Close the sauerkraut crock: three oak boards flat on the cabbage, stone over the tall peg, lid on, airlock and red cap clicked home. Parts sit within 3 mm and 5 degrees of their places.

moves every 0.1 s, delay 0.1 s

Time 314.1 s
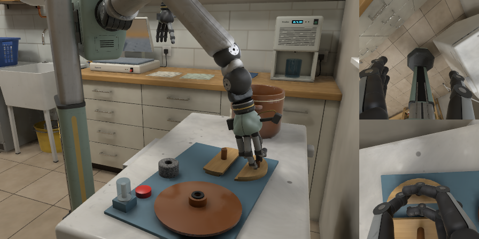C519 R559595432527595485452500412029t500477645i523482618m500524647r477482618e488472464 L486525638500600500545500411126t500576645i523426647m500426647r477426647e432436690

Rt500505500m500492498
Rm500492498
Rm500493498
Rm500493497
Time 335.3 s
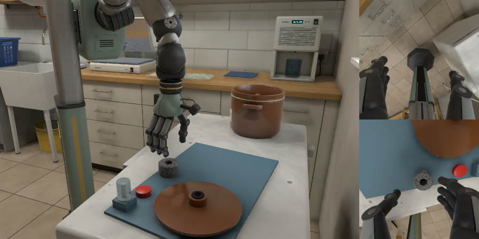C519 R497582430500600500437500422079t500451645i523548647m500548647r477548647e460449462 L486525638500600500545500411126t500576645i523426647m500426647r477426647e432436690

R496500498
hold
hold
R500507501t500503500i500498500m500498500r500498500
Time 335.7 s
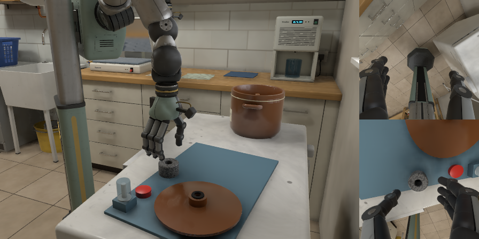C519 R495583428500600500437500422079t500451645i523548647m500548647r477548647e459450462 L486525638500600500545500411126t500576645i523426647m500426647r477426647e432436690

R500516500500500499500i500499500m500499500r500499500
R500521500t500510500i500495500m500495500r500495500
R500521500t500502500i500498500m500498500r500498500
R500519501t500506500i500496500m500496500r500496500e504516493
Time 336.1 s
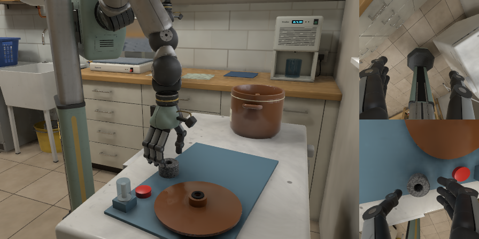C519 R496590428500600500437500422072t500455645i523545647m500545647r477545647e461454460 L486525638500600500545500411126t500576645i523426647m500426647r477426647e432436690

R499514501t500498500i500499500m500499500r500499500
R498506501i500500499m500501500r500500499
R498501501t500497500i500501500m500501500r500501500
hold
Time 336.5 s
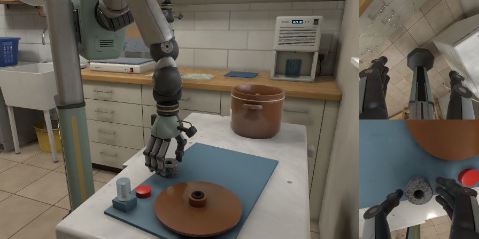C519 R496596428500600500437500422070t500456645i523544647m500544647r477544647e463459458 L486525638500600500545500411126t500576645i523426647m500426647r477426647e432436690

hold
Rt500502500i500498500m500498500r500498500
Rt500506500i500494500m500495500r500494500
Rt500509500i500491500m500491500r500491500
Rt500511500i500489500m500489500r500489500
Rt500512500i500488500m500488500r500488500
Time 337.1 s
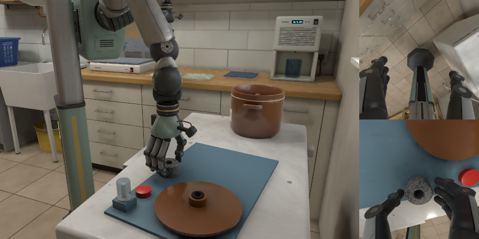C519 R496596428500600500437500422061t500460645i523539647m500539647r477539647e463459458 L486525638500600500545500411126t500576645i523426647m500426647r477426647e432436690

Rt500508500i500493500m500493500r500493500
Rt500505499i500499500m500498500r500499500
Rt500512497i500498499m500493498r500498499
Rt500520494i500494498m500488497r500494498
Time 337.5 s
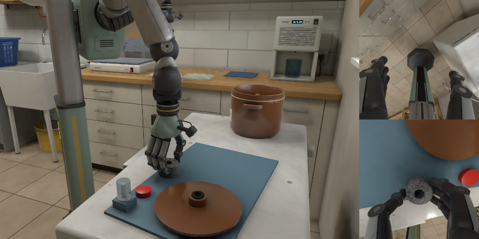C519 R496595428500600500437500422053t500465645i523531647m500535647r477531647e463459458 L486525638500600500545500411126t500576645i523426647m500426647r477426647e432436690

hold
Rt500521494i500491498m500480496r500490498
Rt500520495
Rr500490498
Ri500493499
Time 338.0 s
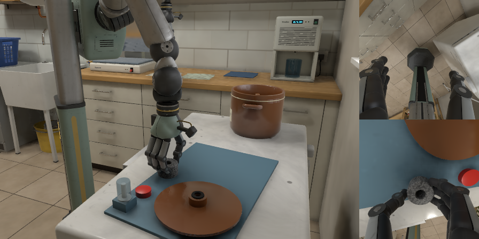C519 R496596428500600500437500422051t500468644i523527645m500536647r477529646e463459458 L486525638500600500545500411126t500576645i523426647m500426647r477426647e432436690

hold
hold
R499496500
R499492501
R501484503
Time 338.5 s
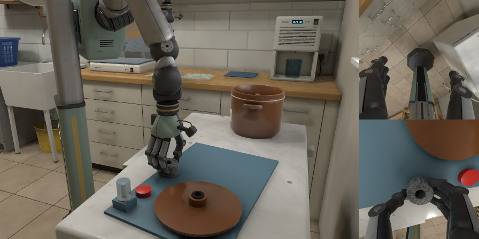C519 R496595428500600500437500422050t500468644i523527646m500536647r477528646e463459458 L486525638500600500545500411126t500576645i523426647m500426647r477426647e432436690

R504476507
R512470516
R520469526
R528470534
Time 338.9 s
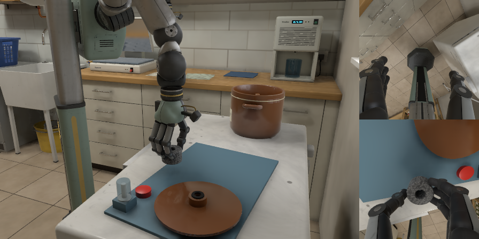C519 R499586432501600500437500422050t500468644i523527646m500536647r477528646e461452461 L486525638500600500545500411126t500576645i523426647m500426647r477426647e432436690

R533471539
R535471542e506492507
R536471543
R535470542500500500500
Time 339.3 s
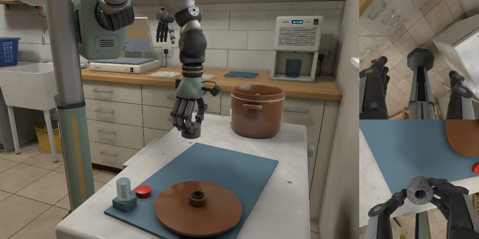C519 R515573450500600500437500422050t500468644i523527646m500536647r477528646e462446465 L486525639500600500545500411126t500576645i523426647m500426647r477426647e432435690

R535470542
R535471543
R536471543
R536474543
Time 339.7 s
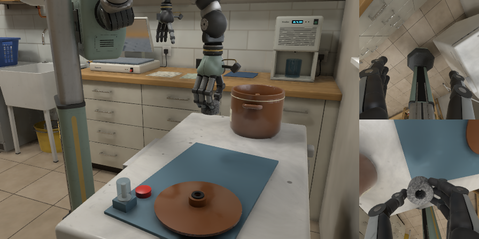C519 R531560469500600499437500422050t500468644i523527646m500536647r477528646e467443469 L486525638500600500545500411126t500576645i523426647m500426647r477426647e432435690

R536477543
R536481543
R537484544
R537490545500500500500
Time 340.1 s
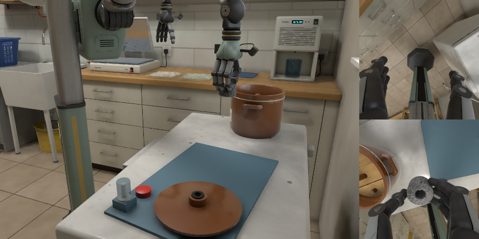C519 R547551488500600500437499422050t500468644i523527646m500536647r477528646e479443474 L486525638500600500545500411126t500576645i523426647m500426647r477426647e432435690

R537493546
R537497546
R536500544
R531502539
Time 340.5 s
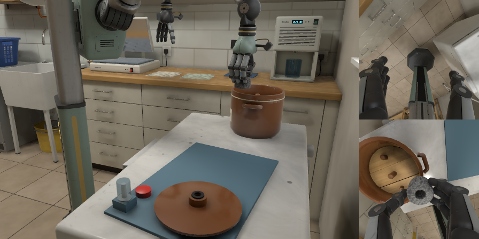C519 R561550505499600499437499422050t500468644i523527646m500536647r477528646e495444486 L486525638500600500545500411126t500576645i523426647m500426647r477426647e432435690

R526503532
R519502524
R513500517
R505499509
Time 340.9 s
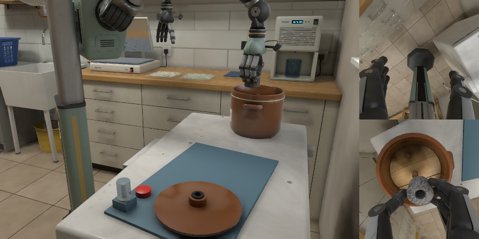C519 R574552521499600499437499422050t500468644i523527646m500536647r477528646e506446499 L486525639500600500545500411126t500576645i523426647m500426647r477426647e432435690

hold
hold
hold
hold
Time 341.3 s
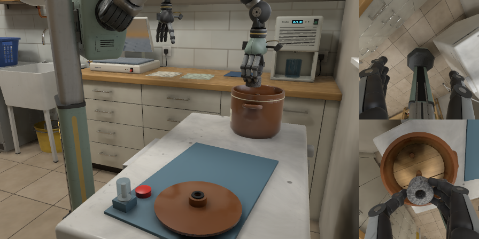C519 R575552522500600500437500422050t500468644i523527646m500536647r477528646e508446501 L486525638500600500545500411126t500576645i523426647m500426647r477426647e432435690

R503500497
R507503494
R508506493
R506508494
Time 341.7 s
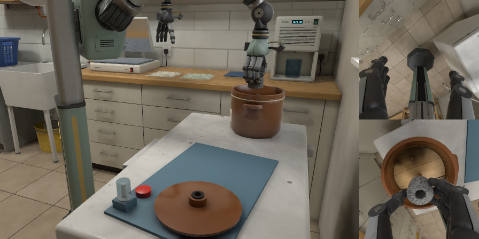C519 R578553520500600500437500422050t500468644i523527646m500536647r477528646e509447502 L486525639500600500545500411126t500576645i523426647m500426647r477426647e432435690

R503510496
R500513499
R499514500
R498514500
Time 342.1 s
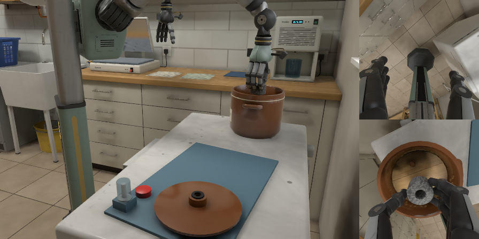C519 R580558519499600500437500422050t500468644i523527646m500536647r477528646e511451502 L486525638500600500545500411126t500576645i523426647m500426647r477426647e432435690

R498513501
R498512501
R498510500
R498506500
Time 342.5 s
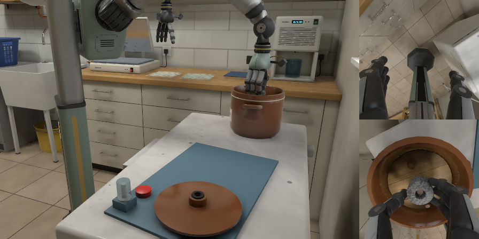C519 R580565519500600500437499422050t500468644i523527646m500536647r477528646e513454502 L486525638500600500545500411126t500576645i523426647m500426647r477426647e432435690

R498502501
hold
hold
hold
R499499500t500516496i500496499m500485497r500494499
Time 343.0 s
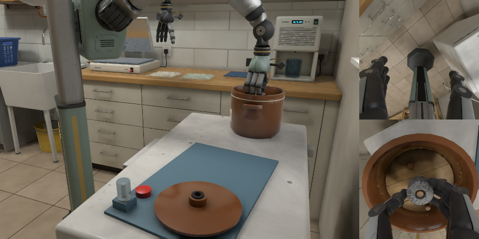C519 R579567519500600500437500422050t500468644i523527646m500536647r477528646e514455502 L486525638500600500545500411126t500576645i523426647m500426647r477426647e432435690

Rt500505499i500499500m500495500r500498500
Rt500499500i500501500m500501500r500501500
R498498500
R498497500i500501500m500501500r500501500
R498494500t500499500i500501500m500501500r500501500
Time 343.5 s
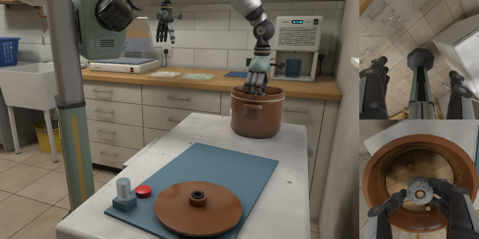C519 R579567519500600500437499422054t500466645i523528646m500538647r477530646e514455502 L486525638500600500545500411126t500576645i523426647m500426647r477426647e432435690

R498485500t500498500i500503500m500503500r500503500
R497475499t500493500i500510500m500506500r500509500
R494471493t500490500i500514500m500509500r500512500
R491472485t500488500i500515500m500511499r500513500
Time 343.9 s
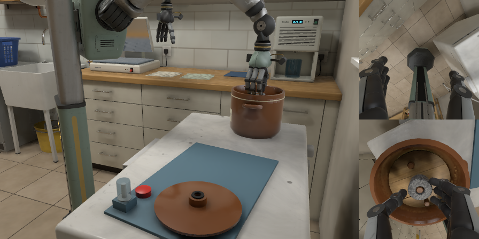C519 R579562519500600500437500422059t500464645i523531646m500540647r477533646e512452502 L486525638500600500545500411126t500576645i523426647m500426647r477426647e432435690

R486480475500501500500m500507499
R481489465r500506500
R476497456500503500500m500499500
R472501449500506500500
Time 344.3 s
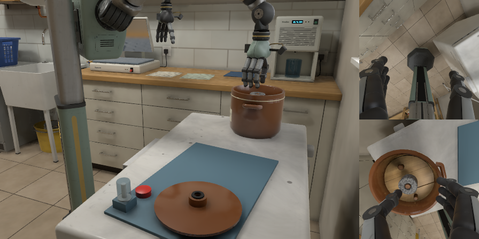C519 R574553508500600500436500423079t500453645i523545646m500549646r477545646e505447494 L486525639500600500545500411126t500576645i523426647m500426647r477426647e432435690

R470505445500507500500m500497500
R470508446499507501500
R470510447499507501500
R471512447499507500500
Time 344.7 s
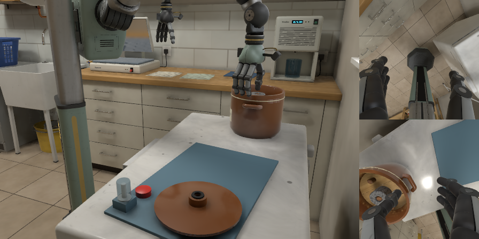C519 R562556484500600500429500429077t500452645i523546646m500547646r477546646e493449480 L486525638500600500545500411126t500576645i523426647m500426647r477426647e432435690

R471513447500508500500
R470514446500508500500
R470514445499508500500
R470514446499508500500
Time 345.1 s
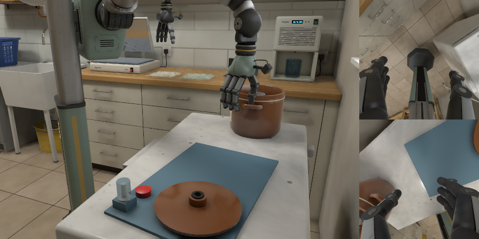C519 R550562460500600501422500438077t500452645i523546646m500547646r477546646e483452470 L486525638500600500545500411126t500576645i523426647m500426647r477426647e432435690

R471513447499507500500
R471514447499507500500
R471514446500508500500
R471514446500508500500
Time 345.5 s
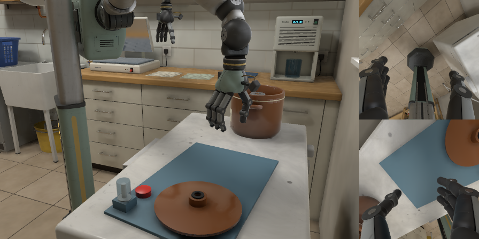C519 R538569436500600500415500447077t500452645i523546646m500547646r477546646e478456465 L486525638500600500545500411126t500576645i523426647m500426647r477426647e432435690

R471514445499508499500
R471514446499507499500
R471514448500507500500
R473513451500506500500
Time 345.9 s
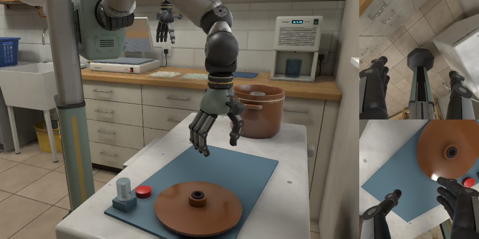C519 R526576412500600500409500457077t500452645i523546646m500547646r477546646e476464460 L486525638500600500545500411126t500576645i523426647m500426647r477426647e432435690

R476511457499504500500
R480509464499503500500
R485506473
R489504481
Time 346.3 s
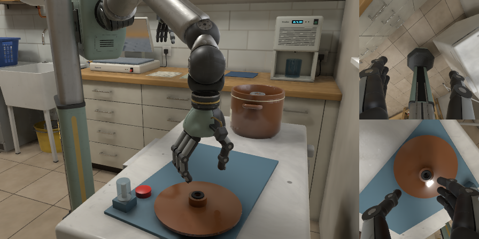C519 R517581392500600501407500464077t500452645i523546646m500547646r477546646e477476457 L486525638500600500545500411126t500576645i523426647m500426647r477426647e432436690

R493502490
hold
hold
hold
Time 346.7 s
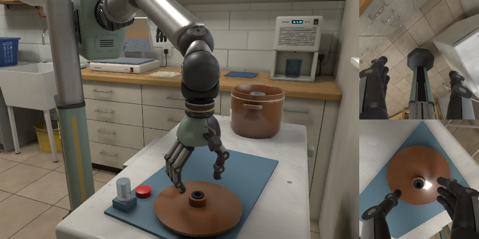C519 R514583387500600500407500464077t500452645i523546646m500547646r477546646e478481456 L486525638500600500545500411126t500576645i523426647m500426647r477426647e432436690

R498506501t500501500i500497500m500498500r500498500
R499514502t500505500i500494500m500494500r500495500
R499518502t500508500
R499519501t500504500i500494500m500494500r500494500
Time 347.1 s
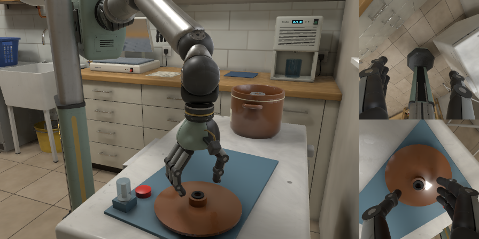C519 R514586387500600500407500464074t500453645i523544646m500545646r477545646e478483456 L486525639500600500545500411126t500576645i523426647m500426647r477426647e432436690

R499517501t500505500i500495500m500495500r500495500
R499512501t500505500m500495500r500495500
R498506501i500498500m500498500r500498500
Rt500514498i500494500m500493500r500493500
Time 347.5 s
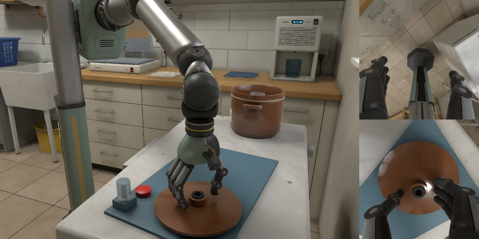C519 R514593387500600500407500464063t500458645i523538646m500539646r477540646e479489456 L486525638500600500545500411126t500576645i523426647m500426647r477426647e432435690

Rt500501500i500499500m500499500r500498500
hold
Rt500500501i500499501m500499501r500499501
Rt500505500i500495500m500495500r500495500
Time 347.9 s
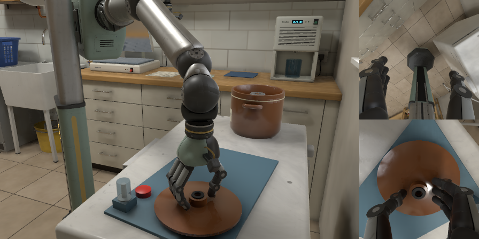C519 R514594388500600500407500464053t500464644i523535646m500535646r477535646e479489456 L486525638500600500545500411126t500576645i523426647m500426647r477426647e432435690

Rt500510500i500491500m500491500r500492500
Rt500512500i500489500m500489500r500489500
Rt500512500i500489500m500488500r500488500
Rt500501500i500500501m500499500r500499500
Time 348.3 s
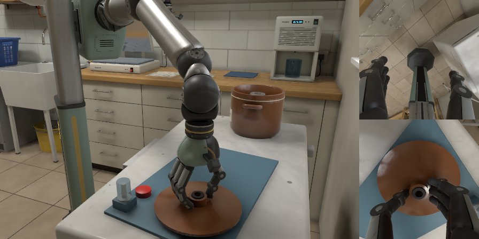C519 R514594388500600500407500464040t500470645i523528646m500528647r477529647e479489456 L486525638500600500545500411126t500576645i523426647m500426647r477426647e432435690

Rt500510497i500498499m500495498r500498499
Rt500522491i500493497m500488496r500494497
Rt500530486i500487495m500483494r500487495
Rt500527488m500482495
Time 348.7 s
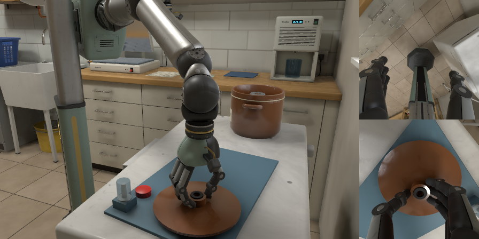C519 R514594388500600500407500464036t500476644i523521645m500529647r477521645e479489456 L486525638500600500545500411126t500576645i523426647m500426647r477426647e432435690

Rt500527488i500490497m500474492r500489497
Ri500492498m500472492
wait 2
R499498501500500499500
R499496501
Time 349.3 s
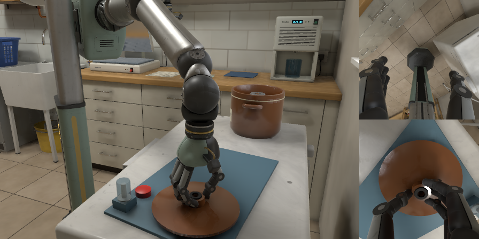C519 R514594387499600500407499464035t500478643i523516644m500530646r477518644e479489456 L486525638500600500545500411126t500576645i523426647m500426647r477426647e432435690

R499494501
R500488502
R501479505
R504472512
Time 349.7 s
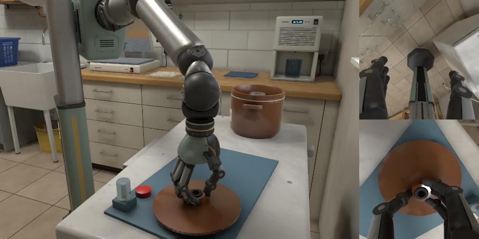C519 R515592388500600500407500464035t500478643i523516644m500530647r477518645e479487456 L486525638500600500545500411126t500576645i523426647m500426647r477426647e432436690

R509468524500499500500
R516469536500498500500e495467505
R521472544500496500500e495469506
R523475549500494500500e498470508
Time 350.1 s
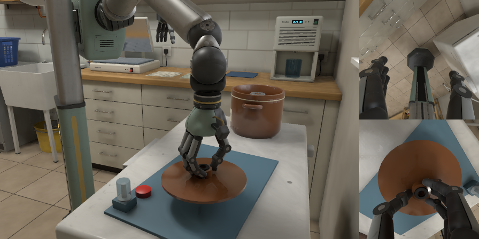C519 R520580400500600500407500462035t500478643i523516644m500530647r477518645e476473457 L486525638500600500545500411126t500576645i523426647m500426647r477426647e432436690

R523475550500494500500e500471510
R524474552501494500500
R524474551501493500500
R523475550500493500500
